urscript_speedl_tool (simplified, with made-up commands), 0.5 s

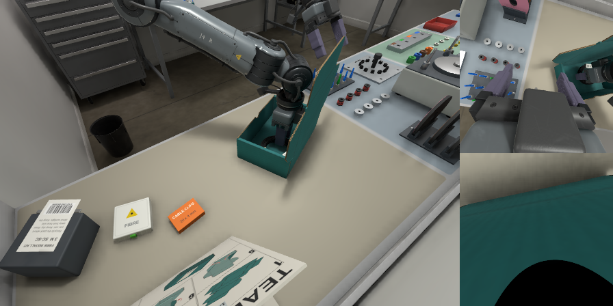R 137 471 475, 0 100 0, -54 0 -84, 32. L 287 287 658, 39 77 -51, -80 0 -61, 94. Camera 496, -4 75 66, 100 5 0

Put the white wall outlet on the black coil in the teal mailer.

right: speedl(in_tool([-0.015, 0.032, -0.206, 0.00, -0.01, 0.10]), a=5)
right: rq_move(60)
left: speedl(in_tool([0.000, 0.000, 0.000, 0.00, 0.00, 0.00]), a=5)
left: rq_move(1)
